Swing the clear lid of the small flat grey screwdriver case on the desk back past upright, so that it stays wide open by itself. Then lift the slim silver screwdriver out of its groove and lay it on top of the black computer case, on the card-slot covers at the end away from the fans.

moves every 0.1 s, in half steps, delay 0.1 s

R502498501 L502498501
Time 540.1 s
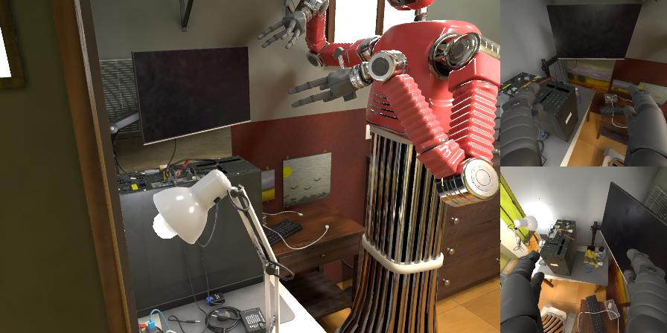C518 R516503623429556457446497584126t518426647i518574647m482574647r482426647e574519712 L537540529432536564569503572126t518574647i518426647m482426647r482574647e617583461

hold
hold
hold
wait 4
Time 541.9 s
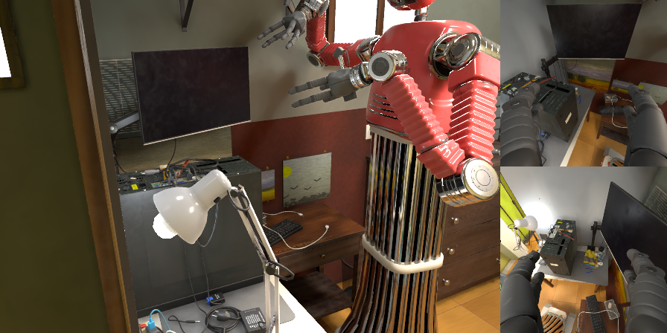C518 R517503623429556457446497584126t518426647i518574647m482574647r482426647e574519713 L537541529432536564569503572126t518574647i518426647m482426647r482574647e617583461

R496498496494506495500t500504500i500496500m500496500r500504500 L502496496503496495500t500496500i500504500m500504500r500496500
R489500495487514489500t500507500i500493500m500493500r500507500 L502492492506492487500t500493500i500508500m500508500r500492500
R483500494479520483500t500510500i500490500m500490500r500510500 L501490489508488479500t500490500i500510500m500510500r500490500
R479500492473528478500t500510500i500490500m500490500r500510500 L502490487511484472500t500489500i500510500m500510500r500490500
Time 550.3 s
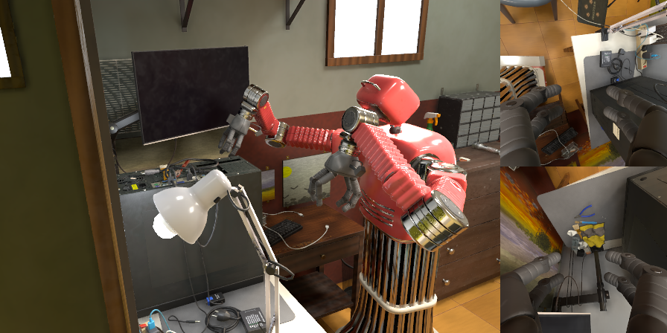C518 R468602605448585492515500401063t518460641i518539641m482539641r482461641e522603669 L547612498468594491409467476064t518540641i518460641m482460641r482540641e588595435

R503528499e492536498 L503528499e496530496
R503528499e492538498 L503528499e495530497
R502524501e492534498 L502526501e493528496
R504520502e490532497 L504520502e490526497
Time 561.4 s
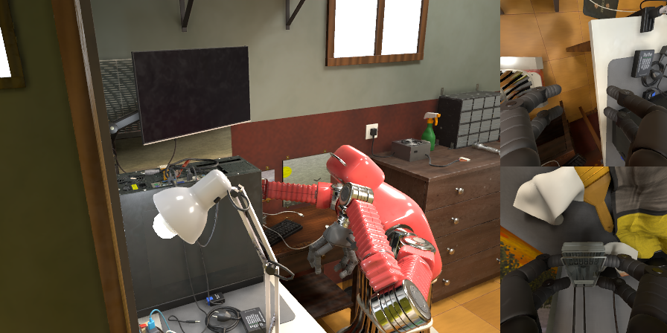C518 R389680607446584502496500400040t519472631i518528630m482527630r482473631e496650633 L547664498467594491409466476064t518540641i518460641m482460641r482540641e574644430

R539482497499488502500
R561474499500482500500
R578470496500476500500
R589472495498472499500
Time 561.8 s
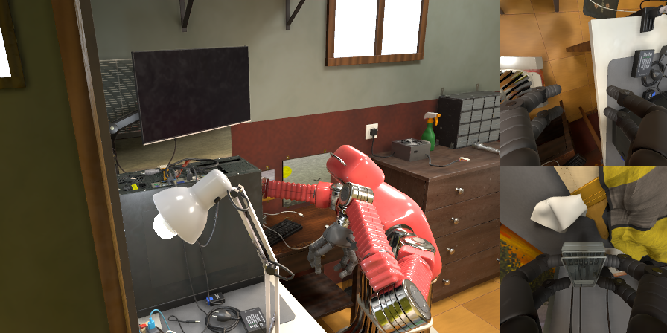C518 R396677607445583498504500400040t519472631i518528630m482527630r482473631e498653645 L547664498467594491409466476064t518540641i518460641m482460641r482540641e574644430

R597476494499466497500
R597484490501464498500e532508576
R597490490500464500500
R592494490498464499500
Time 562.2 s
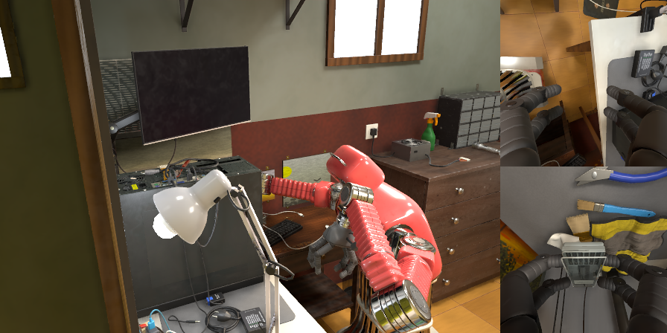C518 R416673605447583485527500404040t519472631i518528630m482527630r482473631e504656663 L547664498467594492409466476064t518540641i518460641m482460641r482540641e574644430

R594496491499464497500
R592496490499464497500
R593496488501464498500
R592496490500464500500
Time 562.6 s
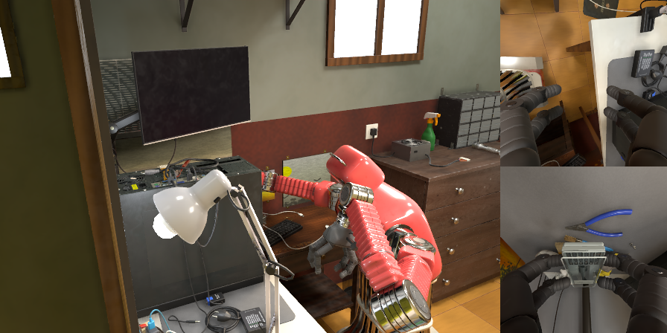C518 R436672602453584472551500414040t519472631i518528630m482527630r482473631e511659676 L547664498467594491409466476064t518540641i518460641m482460641r482540641e574644430

R589496491498464499500
R583496490499466497500
R574496490501470498500e524498528
R564496492500474500500
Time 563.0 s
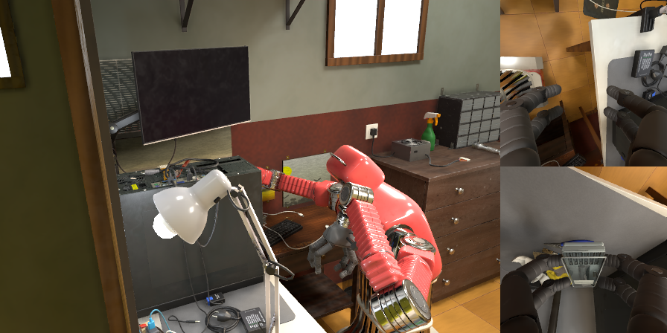C518 R455672599462584461571500430040t519472631i518528630m482527630r482473631e517660684 L547664498467594491409466476064t518540641i518460641m482460641r482540641e574644430

R553494493498480499500
R540496495499484497500
R533496496500486500500
R519496498i501477489m501475486r501526485
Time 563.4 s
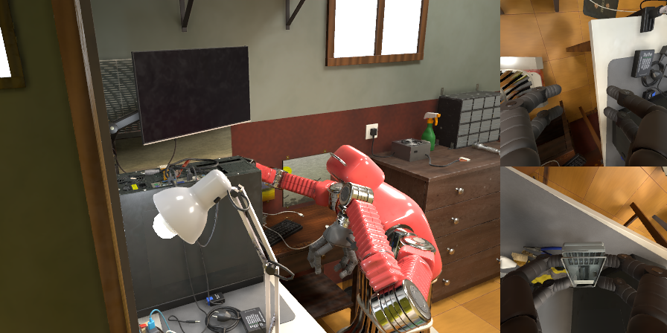C518 R467672598469584455582500442040t519472631i518528630m482527630r482473631e521660688 L547664498467594491409466476064t518540641i518460641m482460641r482540641e574644430

hold
hold
hold
R502496501
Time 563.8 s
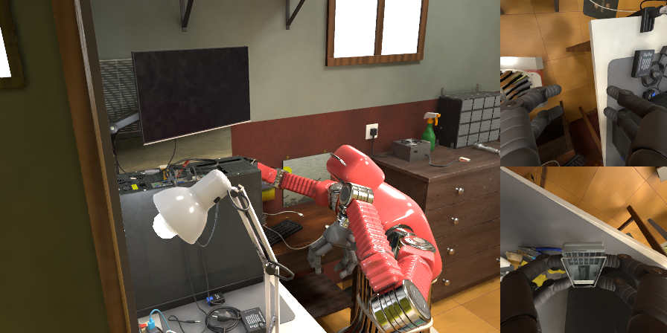C518 R469672597470584454583500445040t519472631i518528630m482527630r482473631e522660689 L547664498467594491409466476064t518540641i518460641m482460641r482540641e574644430

R502492501 L503492499
R504484502e501494498 L503486499e502492501
R504476502e502488496 L504480502499500502500e506484501
R504470502i501477489m501474486r501526485e503482495 L504474502e508478502
R502466501i501477489m501474486r501526485e504476496 L504468502e510474503
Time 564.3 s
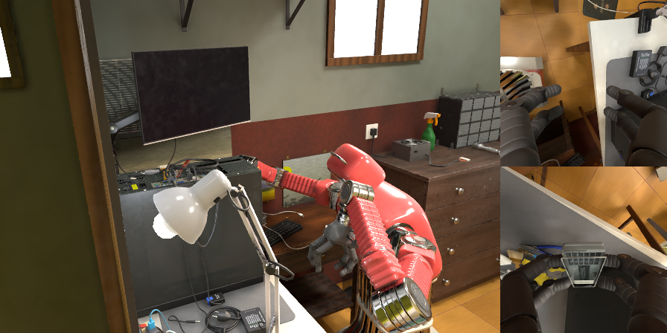C518 R470670597470584454583500445040t519472631i518528630m482527630r482473631e522659688 L547662498467594491409466476064t518540641i518460641m482460641r482540641e574642430

R502462501i501477489m501474486r501526485e504470496 L502462501e513468502
R503454499i501477489m501474486r501526485e504464496 L502456501e514464503
R503448499499500502500i501477490m501474486r501526485e505462494 L503450499e513462504
R502444501i501477490m501474486r501526485e505458494 L503446499e511458505
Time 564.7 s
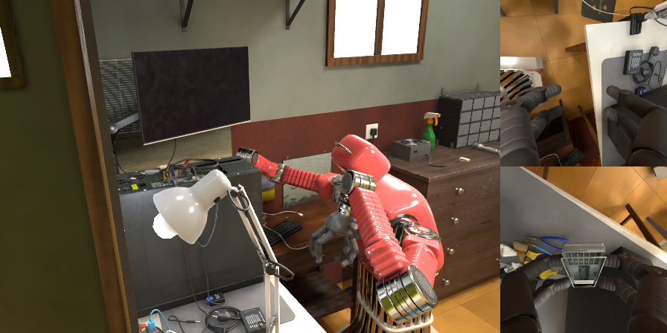C518 R470663598470584454583500445040t519472631i518528630m482527630r482473631e523652687 L548655499467594491409466477064t518540641i518460641m482460641r482540641e577634431

R504448502i501477490m501474486r501526485e505460494 L504448502e511460505
R502454501i501477490m501474486r501526485e505460494 L502454501e512462504
R502456501i501477490m501474486r501526485e507460495 L502458501e513464502
R502454501i501477490m501474486r501526485e507458495 L502456501499500502500e513462504
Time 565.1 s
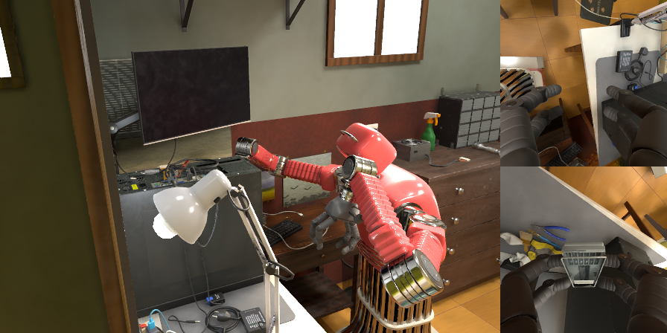C518 R470651597469583454583500445040t519472631i518528630m482527630r482473631e524643685 L548643498467594491409466477064t518540641i518460641m482460641r482540641e579625432

R502450501i501477490m501474486r501526485e507456495 L502450501e512458504
R503452499i501477490m501474486r501526485e507456495 L502452501e512460504
R502454501i501477490m501474486r501526485e506456496 L502456501e513462502
R502460501i502477490m501474486r501526485e506462496 L502462501e513466502
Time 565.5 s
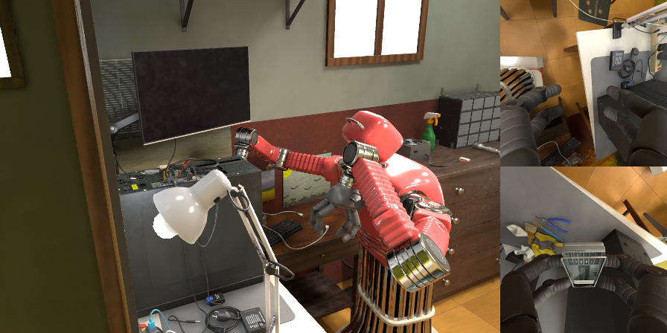C518 R470642598469583454583500445040t519472631i518528630m482527630r482473631e526633684 L548634498466594491409465477064t518540641i518460641m482460641r482540641e582616433

R502458501i502477490m502474486r501526485e506462496 L502458501e512466504
R502456501i502477490m502474486r502526485e506458496 L502456501e512464504
R502456501i502477490m502474486r502526485e506460496 L502458501e512464504
R503456499i502477490m502474486r502526485e506458496 L502456501e512462504
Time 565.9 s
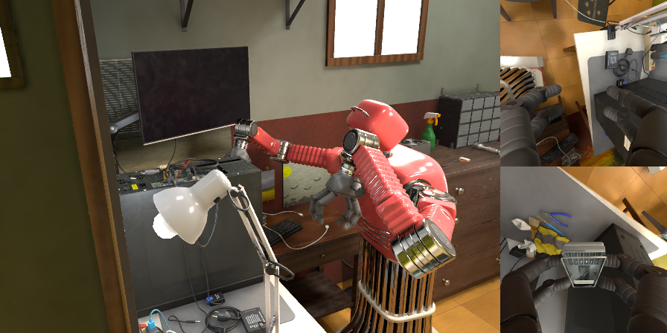C518 R470632598469583454583500445040t519472631i518528630m482527630r482473631e527625684 L548625499466594491409465477064t518540641i518460641m482460641r482540641e584608434

R502454501i502477490m502474486r502526485e506458496 L502456501e510462503
R502456501i502477490m502474486r502526485e506460496 L503456499e510464503
R502458501i502477490m502474486r502526485e506460496 L503458499e510464503
R502456501i502477490m502474486r502526485e504458496 L502456501e510462503
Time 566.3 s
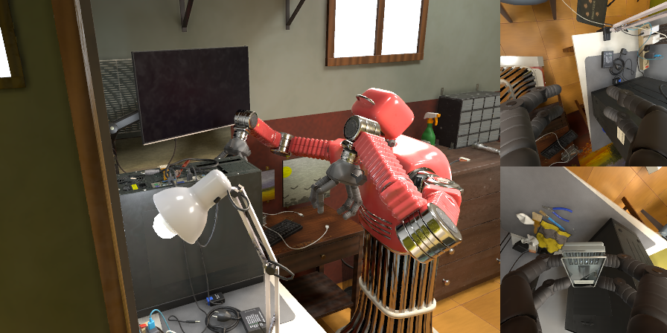C518 R470623597469583454583500445040t519472631i518528630m482527630r482473631e528616683 L548616498466594491409465477064t518540641i518460641m482460641r482540641e586600435

R502456501i502477490m502474486r502526485e504460496 L502458501e508464502
R503460499i502477490m502474486r502526485e504462496 L502462501e508466502
R503458499i502477490m502474486r502526485e506460496 L502458501e510464503
R502456501i502477490m502474486r502526485e506458496 L502456501e508462502
